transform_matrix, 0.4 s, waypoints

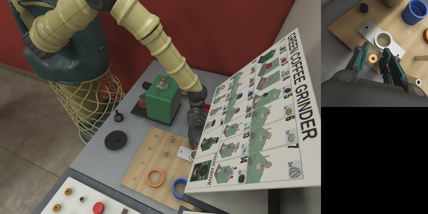R 877 -294 802, 25 -51 -83, -90 -44 0, 39. Camera 879 -715 1491, -26 61 -75, 93 37 -2
matrix: 0.358 -0.900 0.249 0.877 -0.744 -0.437 -0.506 -0.294 0.564 -0.004 -0.826 0.802; gripper: 0.039

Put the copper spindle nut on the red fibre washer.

matrix: 0.358 -0.900 0.250 0.877 -0.744 -0.437 -0.506 -0.296 0.565 -0.005 -0.825 0.800
